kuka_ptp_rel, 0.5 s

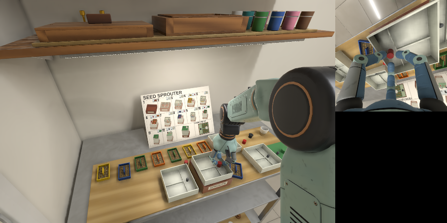R joints 20 16 107 3 47 -57, 418 -157 105, 1 -2 -100, 81 59 -1, 25, tips 0 -21 147, 18 10 147, -18 10 147. Torso joints 235. Base. Head -16 34. Camera 60 186 662, 80 -23 -56, -28 -96 0

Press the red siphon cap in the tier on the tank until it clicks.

PTP_REL {A1 0.66, A2 0.11, A3 -0.80, A4 1.10, A5 1.66, A6 -1.35}
GRIP(5.6)
SET_thumb({thumb_x 0.0, thumb_y 9.8, thumb_z 0.0})
SET_index({index_x -9.1, index_y -5.6, index_z 0.2})
SET_middle({middle_x 9.1, middle_y -4.7, middle_z 0.2})
